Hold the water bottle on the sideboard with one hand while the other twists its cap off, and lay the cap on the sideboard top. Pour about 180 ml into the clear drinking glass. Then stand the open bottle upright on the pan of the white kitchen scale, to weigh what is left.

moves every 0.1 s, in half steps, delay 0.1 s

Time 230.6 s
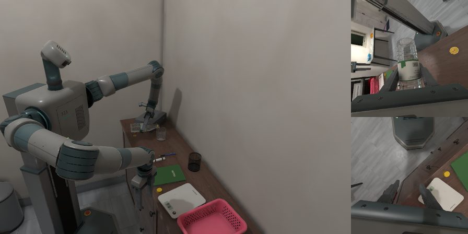C526 R471712442500600500551500586070e430603379 L449717611475562426478571567061e471601620

hold
hold
hold
hold
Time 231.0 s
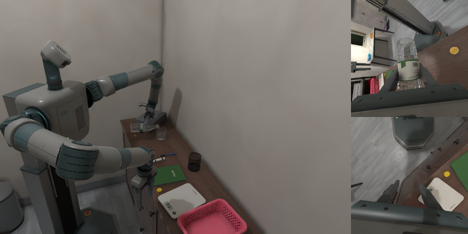C526 R471712442500600500551500586070e430603379 L449717611475562426478571567061e471601620

hold
hold
hold
hold
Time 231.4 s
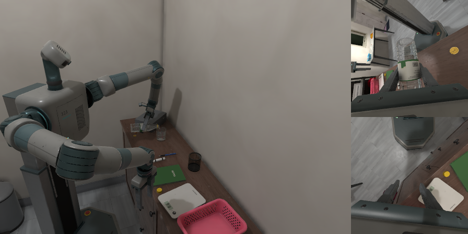C526 R471712442500600500551500586070e430603379 L449717611475562426478571567061e471601620

hold
hold
hold
hold
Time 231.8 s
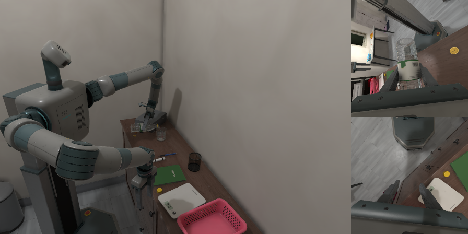C526 R471712442500600500551500586070e430603379 L449717611475562426478571567061e471601620

L497496498499500502500
L497494498
hold
L498492499501500503500
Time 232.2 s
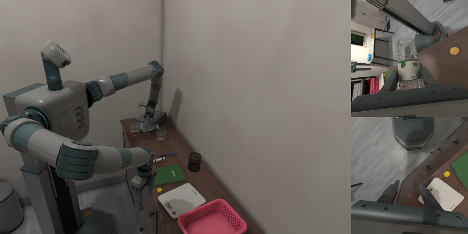C526 R471712442500600500551500586070e430603379 L449717611474562426477571567061e471602620

hold
L498492499500500504500
hold
L498494499
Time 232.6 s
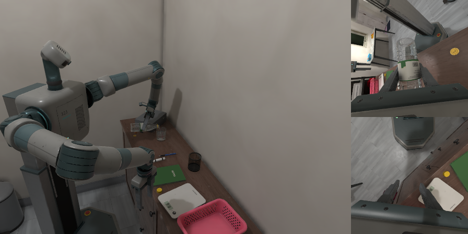C526 R471712442500600500551500586070e430603379 L449716611473561426476570567061e471601619

L497494501499500502500
L497498501500500500500
L496508500503500490500
L498520499506500481500
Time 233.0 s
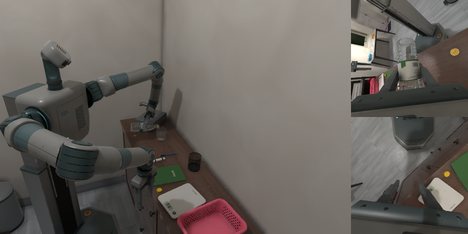C526 R471712442500600500551500586070e430603379 L449717612473561426476570567061e471602619

L498532499508500470500
L503538499511500465500e467484539
L503536499511500465500
L504530500510500469500
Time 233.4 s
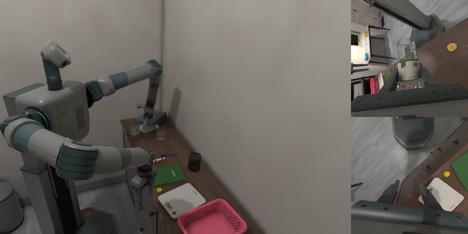C526 R471712442500600500551500586070e430603379 L450722612484568428488571570061e467599624

L502518501507500479500
L500508500
hold
hold
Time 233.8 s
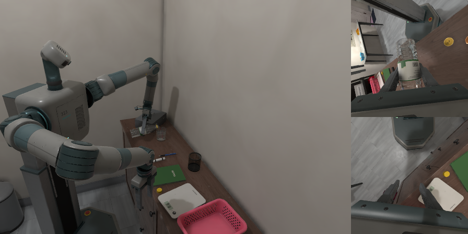C526 R471712442500600500551500586070e430603379 L450725612491571430494569572061e464598627

hold
hold
hold
hold
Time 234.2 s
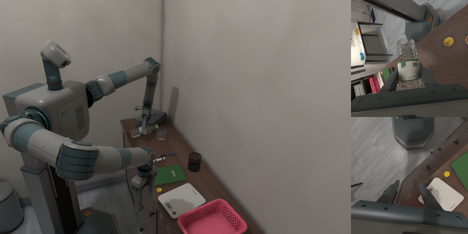C526 R471712442500600500551500586070e430603379 L450725612491571431494569572061e464598627

hold
hold
hold
hold
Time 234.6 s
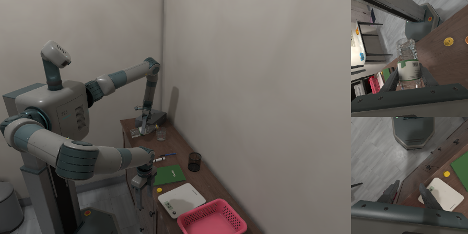C526 R471712442500600500551500586070e430603379 L450725612491571431494569572061e464598627

hold
hold
hold
hold
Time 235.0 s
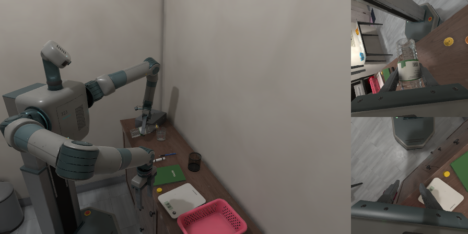C526 R471712442500600500551500586070e430603379 L450725612491571431494569572061e464598627

hold
hold
hold
hold
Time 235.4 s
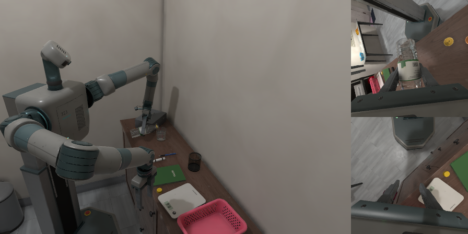C526 R471712442500600500551500586070e430603379 L450725612491571431494569572061e464598627

hold
hold
hold
hold
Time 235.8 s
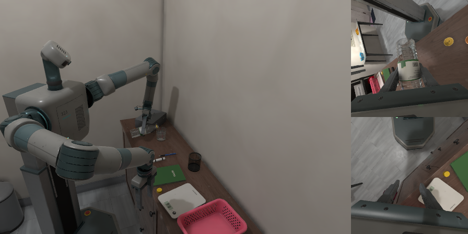C526 R471712442500600500551500586070e430603379 L450725612491571431494569572061e464598627

hold
hold
hold
hold
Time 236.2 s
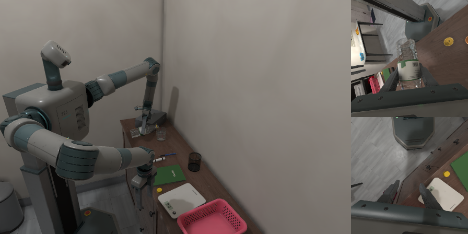C526 R471712442500600500551500586070e430603379 L450725612491571431494569572061e464598627

hold
hold
hold
hold
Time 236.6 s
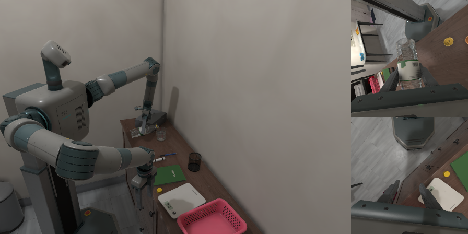C526 R471712442500600500551500586070e430603379 L450725612491571431494569572061e464598627

hold
hold
hold
L500498500500500496500
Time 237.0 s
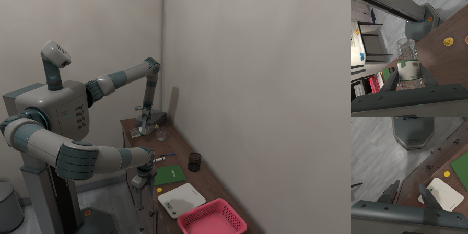C526 R471712442500600500551500586070e430603379 L450725612491571431494569572061e464598627

L503500502503500490500
L507500504506500478500
L513494505510500466500
L514478503512500458500
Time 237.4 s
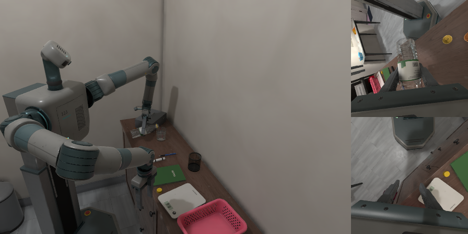C526 R471712442500600500551500586070e430603379 L452725612497573432501568573061e461596630

L513460501515500453500
L512444495515500453500
L514436483511502456500
L524436456506508460500
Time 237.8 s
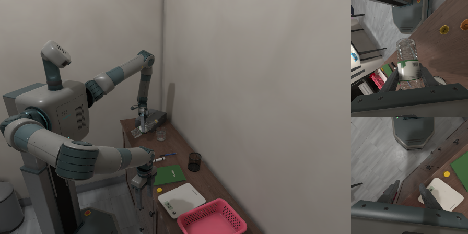C526 R471712442500600501551500586070e430603379 L454720612514577437515561578061e454588634

L537440426501514466500
L549446399498520471500
L555450382494524474500e491464488
L558450372494526474500e495470488
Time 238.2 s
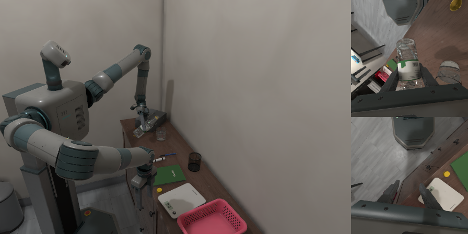C526 R471712442500600500551500586070e430603379 L461710599524573436534556576061e448576633

L560452368493526476500
L560452368493526476500
L558452372493526476500
L548458389495522481500
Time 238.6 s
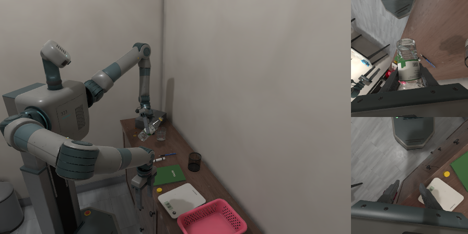C526 R471712442500600500551500586070e430603380 L471703579524567430552552568061e448573631

L538466411495518484500
L528472429495514488500e537492459
L524476440497512489500e582484399
L526476437497512489500e626482328
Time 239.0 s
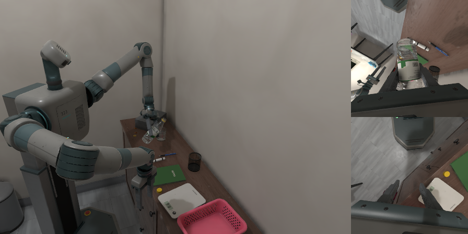C526 R471712442500600500551500586070e430603380 L476699566522564426561550562061e453571625

L535478421496514486500e650496272
L542480404495518484500e643514248
L551484389494522478500e626542234
L555490377493526476500e601560233
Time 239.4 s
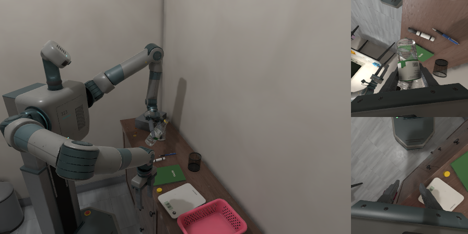C526 R471713442500600500551500586070e430603380 L483696553520561423570545555061e475571589

L556496367492528473500e574572241
L558498360491530472500e547576260
L559500359491530472500e523576283
L559500361491528472500e503574298
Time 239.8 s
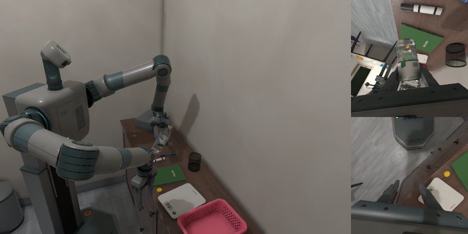C526 R471712442500600500551500586070e430603380 L492696532516555418584536541061e484582551

L559500361492528473500e487578307
L559500361492528473500e475574323
L561498362492530473500e472560361
L561498362491530472500
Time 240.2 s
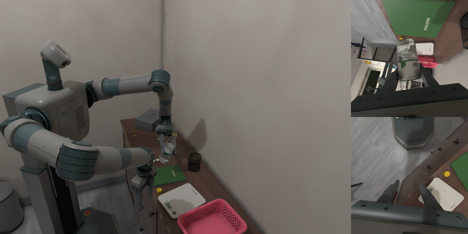C526 R471712442500600500551500586070e430603380 L500696513511550414593526527061e482590528

L562498365491528472500
L563498368492528473500e476536429
L563502370492526473500e477542434
L562506372494526474500e481550444
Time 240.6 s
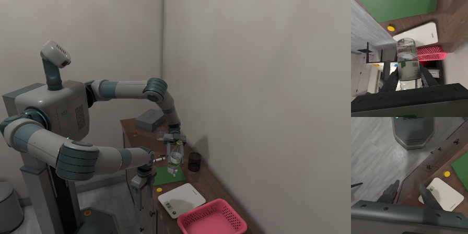C526 R471712442500600500551500586070e430603380 L510697492503545411599514510061e478597513

L556526384495522476500e488562456
L550552402496516482500e499580474
L539578426e505594487
L533594445e510604499
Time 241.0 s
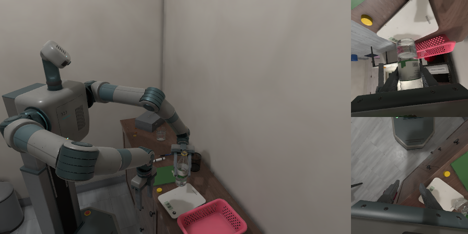C526 R471712442500600501551500586070e430603380 L518702473496542409600502497061e475606504

Re502504501 L524588465e504596497
L517570482499498497500e497584494
L513544493e493562492
L507524499501498498500e496538495
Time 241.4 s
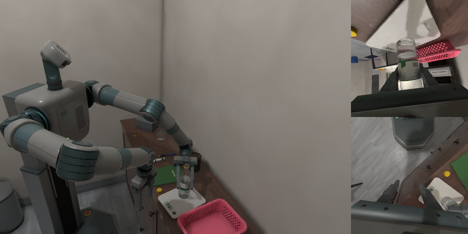C526 R471713442500600501551500586070e430603380 L521716467496542409600501496061e475620503

hold
hold
hold
hold
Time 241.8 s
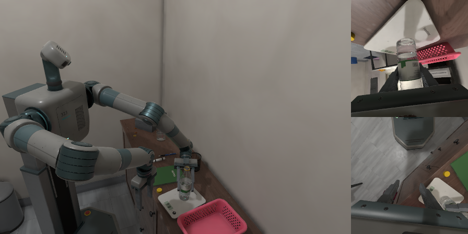C526 R471712442500600501551500586070e430603380 L522718466497542409600501497061e474625502

hold
L499498502
hold
L499500502
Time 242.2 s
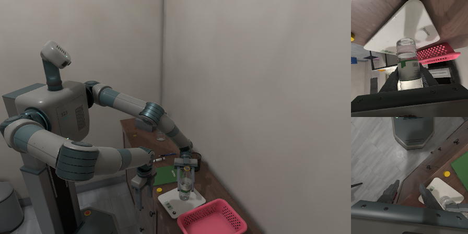C526 R471712442500600501551500586070e430603380 L522718466497542409600501497061e475625502

L498502503
hold
hold
L497500501501500498540
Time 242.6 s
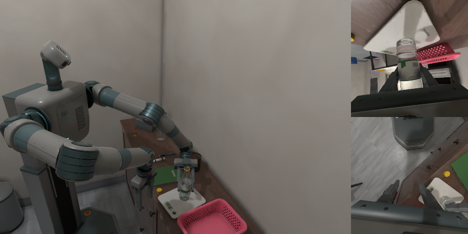C526 R471712442500600501551500586070e430603380 L522719467497542409600500497061e475625502

L497502501501500498540
L497502501500500500535
hold
hold
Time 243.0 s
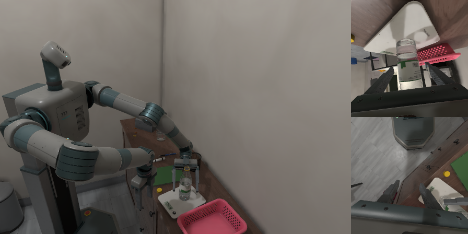C526 R471712442500600501551500586070e430603380 L522719466497542409600500497110e475625502

hold
hold
L498492512
L499484527500500500518
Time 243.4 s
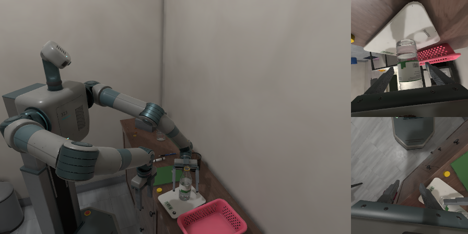C526 R471712442500600501551500586070e430603380 L522719467497542409600500497110e475625502

L500470557
L500454585
L501436604
L501420613
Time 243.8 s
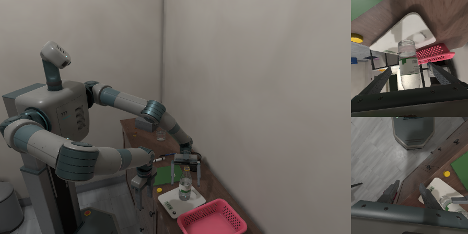C526 R471712442500600501551500586070e430603380 L522714477497542409600500497128e477621506

L500408610
L498404602
L499414584
L498432561
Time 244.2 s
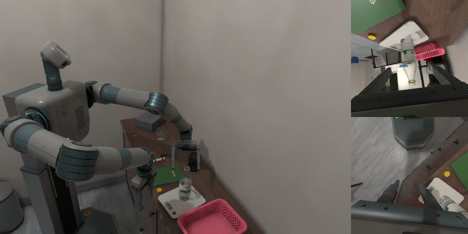C526 R471712442500600501551500586070e430603380 L523701492497542409600500497128e479614511

L497456537
hold
L498490508
hold
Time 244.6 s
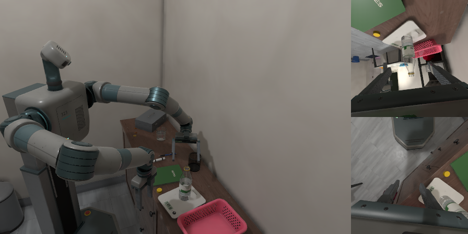C526 R471712442500600501551500586070e430603380 L523695498497542409600500497128e480608514

hold
hold
hold
hold
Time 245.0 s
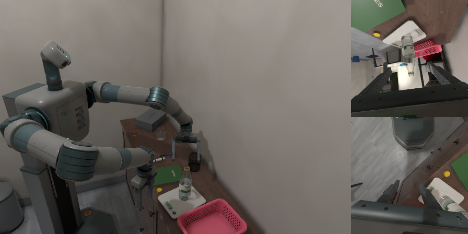C526 R471712442500600501551500586070e430603380 L523694498497542409600500497128e481608515

hold
hold
hold
hold
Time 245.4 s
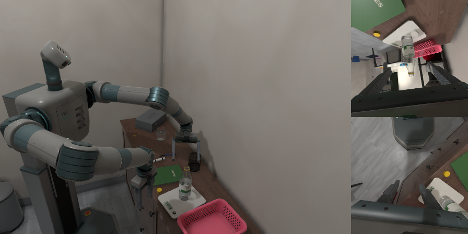C526 R471712442500600501551500586070e430603380 L523694498497542409600500497128e481608515

hold
hold
hold
hold
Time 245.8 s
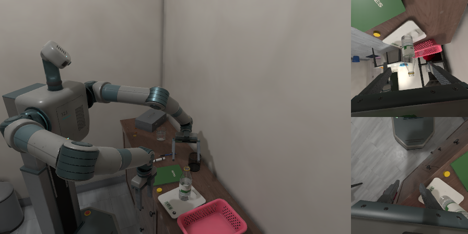C526 R471712442500600501551500586070e430603380 L523694498497542409600500497128e481608515

hold
hold
hold
hold
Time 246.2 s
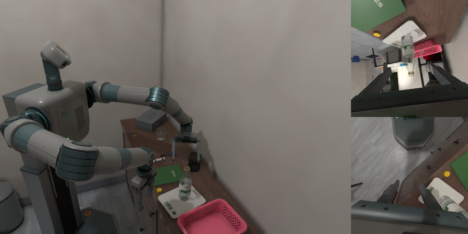C526 R471712442500600501551500586070e430603380 L523694498497542409600500497128e481608515

done
